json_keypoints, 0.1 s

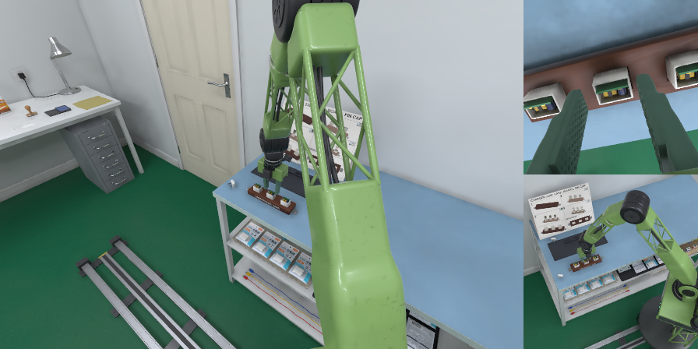R 737 23 854, 1 0 -100, -71 -70 -1, 44. Head -9 39. Camera 24 181 1525, 77 -12 -63, -16 -99 0
{"arm": {"points": [736.4, 23.0, 974.2, 760.0, 45.8, 854.4, 714.2, 0.9, 854.0]}, "head": [-0.161, 0.679]}

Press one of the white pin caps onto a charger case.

{"arm": {"points": [743.5, 45.0, 984.0, 772.2, 61.1, 864.2, 722.8, 19.8, 864.1]}}
